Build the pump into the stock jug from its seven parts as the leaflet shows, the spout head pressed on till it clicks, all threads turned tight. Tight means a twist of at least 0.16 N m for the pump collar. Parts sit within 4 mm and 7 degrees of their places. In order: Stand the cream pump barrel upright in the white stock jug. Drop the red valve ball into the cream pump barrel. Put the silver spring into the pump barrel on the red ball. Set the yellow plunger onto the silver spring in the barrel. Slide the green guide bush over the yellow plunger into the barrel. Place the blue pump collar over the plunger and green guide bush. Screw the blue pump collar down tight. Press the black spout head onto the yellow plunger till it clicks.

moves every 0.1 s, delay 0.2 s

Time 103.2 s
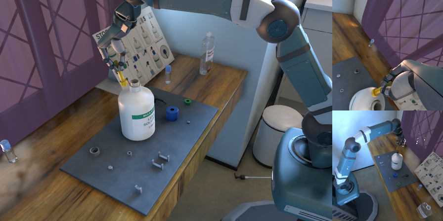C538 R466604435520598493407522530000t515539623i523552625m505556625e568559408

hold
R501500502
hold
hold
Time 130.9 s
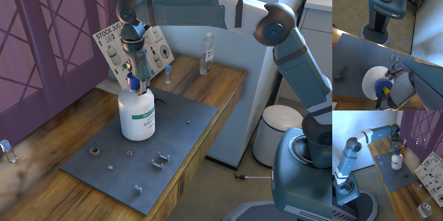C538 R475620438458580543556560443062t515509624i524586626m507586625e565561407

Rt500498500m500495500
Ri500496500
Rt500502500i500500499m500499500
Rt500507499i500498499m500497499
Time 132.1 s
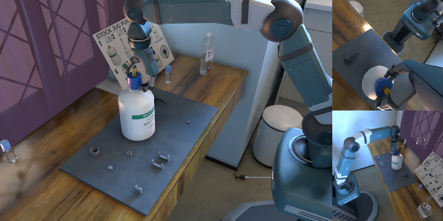C538 R475620438446580526572560465053t515511624i524580625m506579625e567560407

R497501496500537500500t502516498i499493499
R496501496500547500500t502516498m499491498
R495501497500552500500t502515498
R495501498500554500500t502514499i500495500m500493498
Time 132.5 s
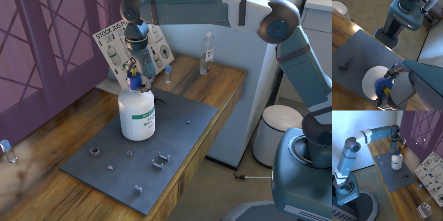C538 R475620438460580545553560440052t515512624i524580625m507579626e563562407

R494501499500555501500t502512499i500496500
R494501500500556501500t503512499m500494499
R495501502500556500500i499497500
R495501503500557500500t504511500
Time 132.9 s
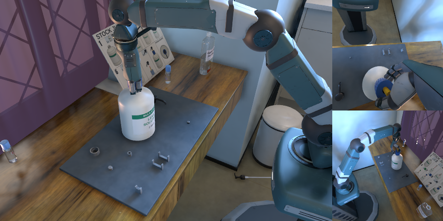C538 R474620437503580560496560420052t514511624i524579625m506579625e555569408

R496501504500558500500m500495499
R497501505500558500500
R498501506500558500500t505511499m500494499
R499501507500559500500t505512499i500496500
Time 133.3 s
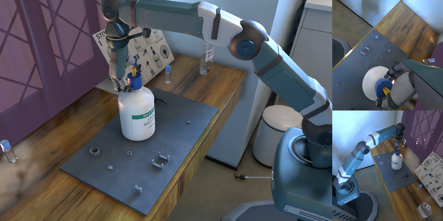C538 R473620438546580539440560448053t513511625i523580625m506579626e549577412

R501501507500559500500t505513499i500495500m500493499
R502501506500559500500i500495499
R504501506500559500500t504512499
R505502505500559500500
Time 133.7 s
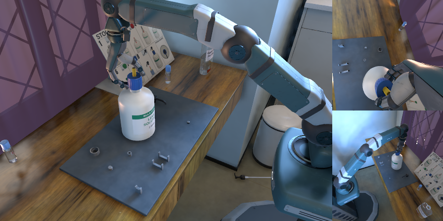C538 R473620439560580493421560510052t515512625i523580626m506579626e549578416

R506502504500558500500
R506501502500557500500
R506501501500556500500t502511499
R507502500500556500500
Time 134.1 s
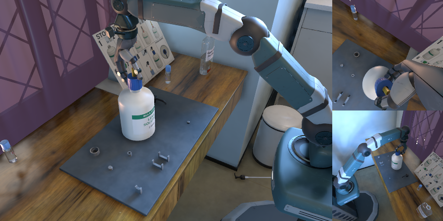C538 R474621440534580451454560565052t516512625i524580625m506579626e556571416

R507502499500556500500
R506501497500555499500
R506501495500554499500t501510499m501493498
R505501495500553500500
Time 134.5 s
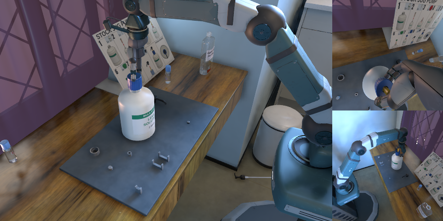C538 R474621440488580441514560579052t516513625i524581625m506579626e563564414

R504502494500553500500
R503501494500552500500
R502501493500551499500
R501501493500550500500
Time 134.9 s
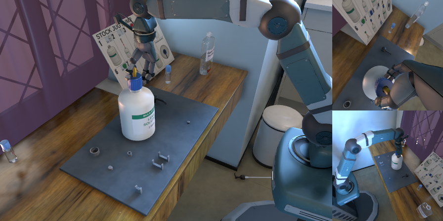C538 R475621439451580465564560547052t516513624i524581625m507580625e568559410

R500501494500543500500t500511499i499493500
R499501496500532500500
R499501498500518499500
hold
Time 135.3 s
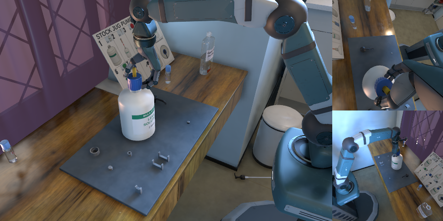C538 R475621438439579502579561498052t516513624i524581625m507580625e569559407

hold
hold
Rt501506500i500497500m500496500
Rt500501500i500500501m500500501
